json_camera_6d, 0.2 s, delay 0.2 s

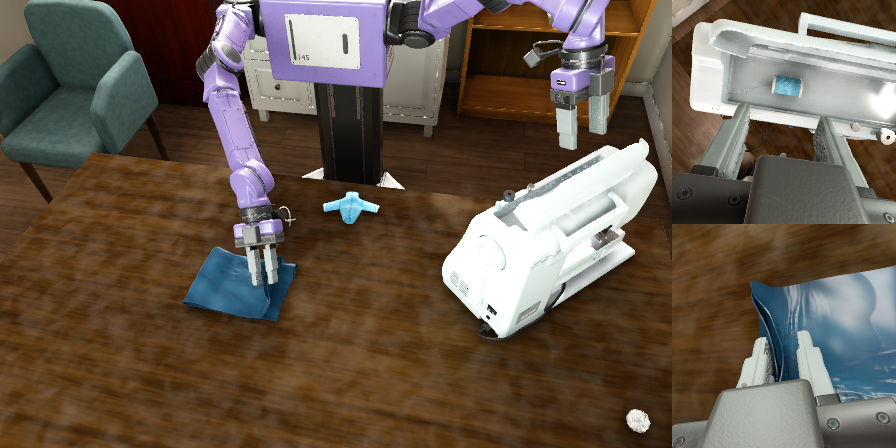R -153 117 1102, 13 99 1, -95 12 30, 26. L 428 -157 888, 24 84 49, -86 42 -30, 62. Camera 923, -7 -67 -74
{"right": {"position": [-0.153, 0.117, 1.102], "rotation": [-0.296, 0.048, -0.954, -0.946, 0.123, 0.300], "gripper": 0.026}, "left": {"position": [0.428, -0.157, 0.888], "rotation": [0.458, 0.345, -0.819, -0.856, 0.420, -0.302], "gripper": 0.062}}

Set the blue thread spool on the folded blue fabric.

{"right": {"position": [-0.177, 0.039, 1.090], "rotation": [-0.268, 0.071, -0.961, -0.954, 0.115, 0.275], "gripper": 0.026}, "left": {"position": [0.428, -0.157, 0.888], "rotation": [0.458, 0.344, -0.819, -0.856, 0.420, -0.303], "gripper": 0.062}}
